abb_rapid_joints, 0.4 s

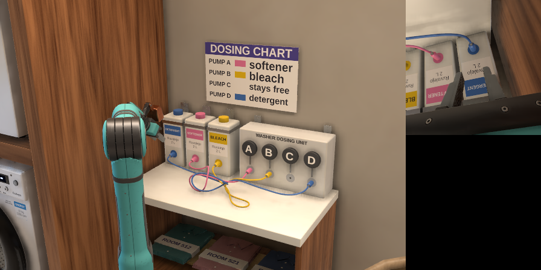R joints -46 -11 116 -44 44 64, 558 354 169, 74 7 -67, -9 100 0, 34. Camera -843 -1021 859, 74 59 -33, 62 -78 -3
MoveAbsJ [-45.6,-11.2,115.5,-43.7,44.1,64.0], vmax, fine, tool0;
g_MoveTo 34.4;

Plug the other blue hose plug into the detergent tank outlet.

Stop;
